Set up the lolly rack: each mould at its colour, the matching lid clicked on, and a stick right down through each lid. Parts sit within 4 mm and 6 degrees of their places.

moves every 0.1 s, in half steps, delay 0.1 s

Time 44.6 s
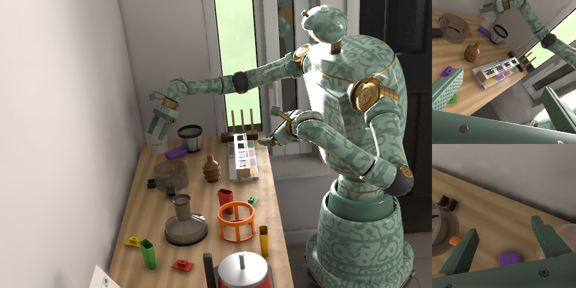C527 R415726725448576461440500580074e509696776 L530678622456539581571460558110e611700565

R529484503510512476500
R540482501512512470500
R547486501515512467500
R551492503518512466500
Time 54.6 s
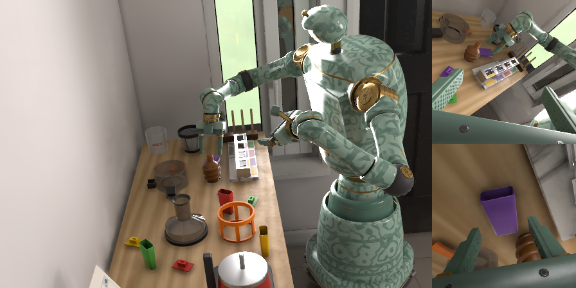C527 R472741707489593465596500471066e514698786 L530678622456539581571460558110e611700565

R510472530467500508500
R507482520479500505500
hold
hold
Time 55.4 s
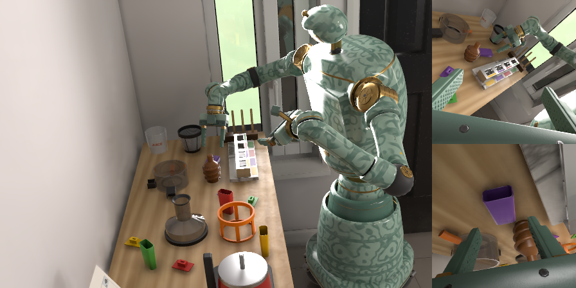C527 R474737712484584448596500471066e524700799 L530678622456539581571460558110e611699565

R499498502e490458513
Re491458512
Re492458510
R501498503e491460505
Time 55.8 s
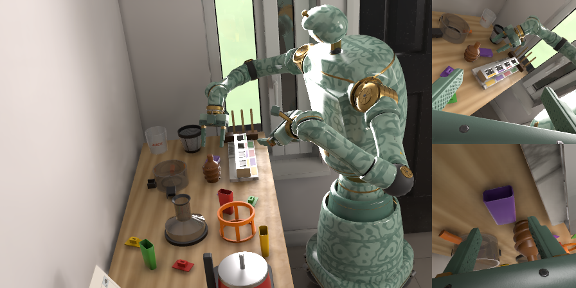C527 R474737712484584448596500471066e522691802 L530678622456539581571460558110e611700565

Re493462506
hold
Re497488501
R500500500
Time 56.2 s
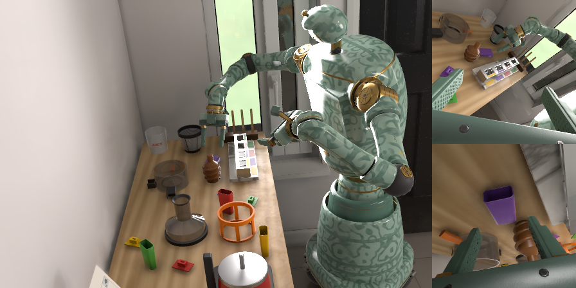C527 R474737712485584448596500471066e521684802 L530678622456539581571460558110e611699565

hold
hold
R502530501500502500500
R502560501499504502500
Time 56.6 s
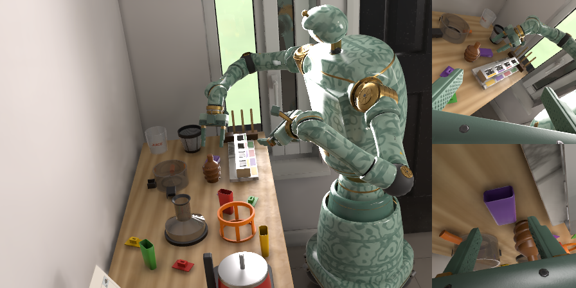C527 R474739712484584448595500470066e520685802 L530678622456539581571460558110e611699565

R499562497
R500548494
R500534494500502500500
R500524496
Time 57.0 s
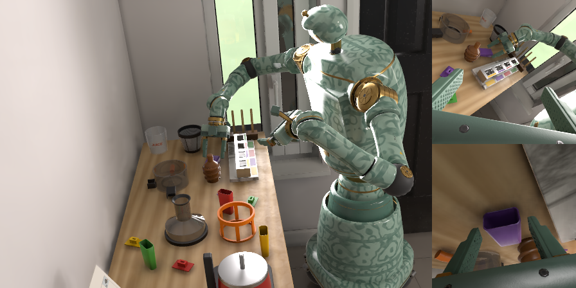C527 R474750711483584448595500469066e520689801 L530678622456539581571460558110e611699565

R499514497
hold
hold
R502498501500500500480
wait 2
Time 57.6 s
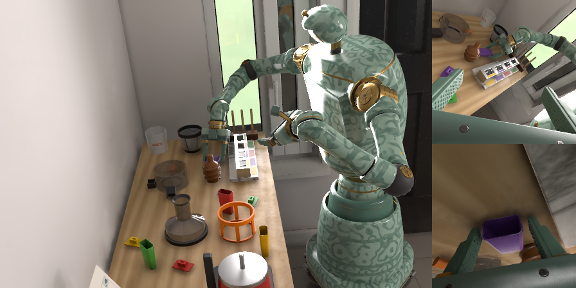C527 R474753711483584448595500468066e520691800 L530678622456539581571460558110e611699565

R500498500
hold
hold
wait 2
R500466500501498503500
